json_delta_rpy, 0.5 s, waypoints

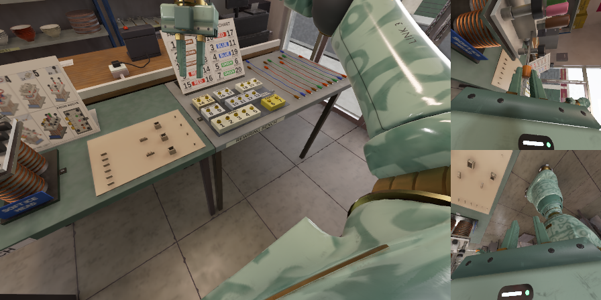R 531 -193 327, -28 27 -92, -70 -72 0, 30. L 566 333 214, 78 -56 -27, 0 -43 90, 17. Base. Camera 148 -41 518, 54 -35 -76, -54 -84 0

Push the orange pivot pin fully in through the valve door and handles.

{"right": {"position": {"x": 0.7, "y": -0.5, "z": -0.4}, "rotation": {"roll": 0.1, "pitch": 0.1, "yaw": 0.0}}, "left": {"position": {"x": 31.3, "y": -1.9, "z": 3.4}, "rotation": {"roll": -0.1, "pitch": -0.8, "yaw": -0.3}, "grip": 0.00}, "base": {"forward": 0.2, "left": 0.0, "turn_left": 0.0}}
